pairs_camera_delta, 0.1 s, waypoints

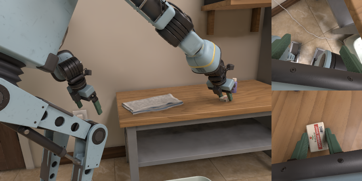R 438 33 995, 51 62 60, 64 19 -74, 37. L -203 77 893, 20 78 60, 83 18 -52, 110. Camera 822, -6 -95 -29

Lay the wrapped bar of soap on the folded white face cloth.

R: position x=-9 y=-9 z=-10 rotation rx=+0.3 ry=+0.1 rz=+0.5 grip=-5 | L: position x=+0 y=+0 z=+0
